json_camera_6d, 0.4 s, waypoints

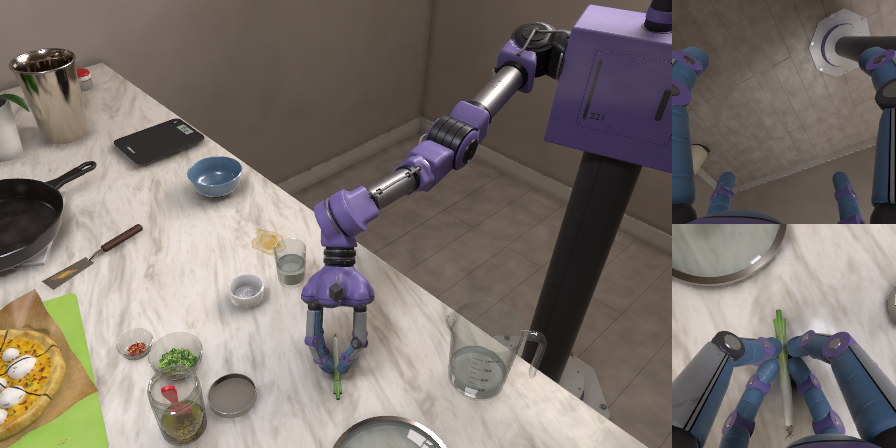R 0 256 1079, -3 100 1, -68 -3 74, 14, tips 0 -17 178, 18 0 178, 1 17 178, -18 -2 178. L 892 -88 1042, 0 78 62, -87 -31 39, 195, tips 0 110 179, 110 0 179, 0 -110 179, -110 0 179. Camera 1895, 0 -78 -62
{"right": {"position": [0.000, 0.256, 1.079], "rotation": [-0.737, -0.018, -0.676, -0.675, -0.028, 0.737], "gripper": 0.014, "thumb": [0.000, -0.017, 0.178], "index": [0.018, 0.000, 0.178], "middle": [0.001, 0.017, 0.178], "ring": [-0.018, -0.002, 0.178]}, "left": {"position": [0.892, -0.088, 1.042], "rotation": [-0.497, 0.540, -0.679, -0.868, -0.310, 0.389], "gripper": 0.195, "thumb": [0.000, 0.110, 0.179], "index": [0.110, 0.000, 0.179], "middle": [0.000, -0.110, 0.179], "ring": [-0.110, 0.000, 0.179]}}

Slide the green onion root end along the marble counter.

{"right": {"position": [0.002, 0.252, 1.080], "rotation": [-0.732, -0.012, -0.681, -0.680, -0.025, 0.732], "gripper": 0.000, "thumb": [0.000, -0.013, 0.176], "index": [0.012, 0.000, 0.175], "middle": [0.000, 0.011, 0.175], "ring": [-0.013, 0.000, 0.174]}, "left": {"position": [0.891, -0.088, 1.042], "rotation": [-0.497, 0.541, -0.679, -0.868, -0.310, 0.389], "gripper": 0.195, "thumb": [0.000, 0.110, 0.179], "index": [0.110, 0.000, 0.179], "middle": [0.000, -0.110, 0.179], "ring": [-0.110, 0.000, 0.179]}}
